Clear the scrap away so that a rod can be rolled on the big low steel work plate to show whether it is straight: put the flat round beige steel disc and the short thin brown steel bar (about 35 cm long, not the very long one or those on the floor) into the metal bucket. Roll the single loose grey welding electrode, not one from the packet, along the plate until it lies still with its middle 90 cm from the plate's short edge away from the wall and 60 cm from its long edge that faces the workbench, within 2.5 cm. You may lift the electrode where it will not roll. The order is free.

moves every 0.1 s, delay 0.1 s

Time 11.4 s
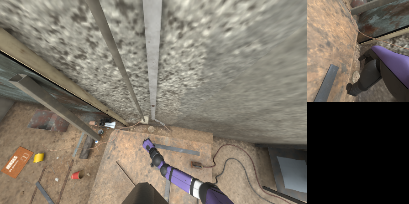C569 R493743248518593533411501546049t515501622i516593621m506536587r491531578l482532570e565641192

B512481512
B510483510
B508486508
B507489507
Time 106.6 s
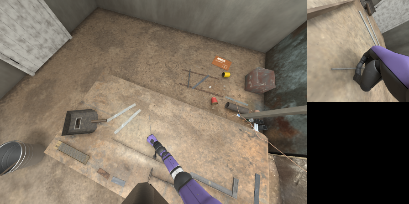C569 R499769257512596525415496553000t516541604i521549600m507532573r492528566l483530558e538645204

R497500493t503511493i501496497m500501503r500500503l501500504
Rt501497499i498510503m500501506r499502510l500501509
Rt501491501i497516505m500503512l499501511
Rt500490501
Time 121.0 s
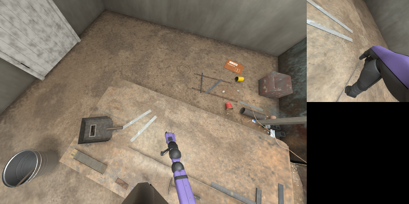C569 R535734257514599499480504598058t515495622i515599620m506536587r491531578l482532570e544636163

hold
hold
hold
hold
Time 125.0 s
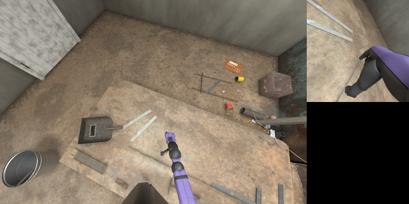C569 R535734257514599499480504598058t515495622i515599620m506536587r491531578l482532570e544636163

hold
hold
hold
hold
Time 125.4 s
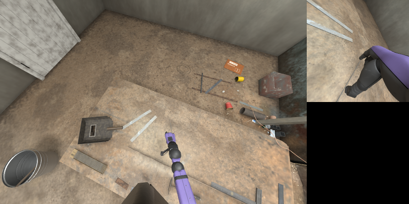C569 R535734257514599499480504598058t515495622i515599620m506536587r491531578l482532570e544636163

hold
hold
hold
hold
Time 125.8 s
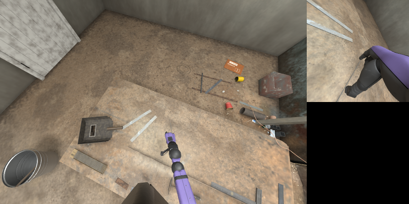C569 R535734257514599499480504598058t515495622i515599620m506536587r491531578l482532570e544636163

done
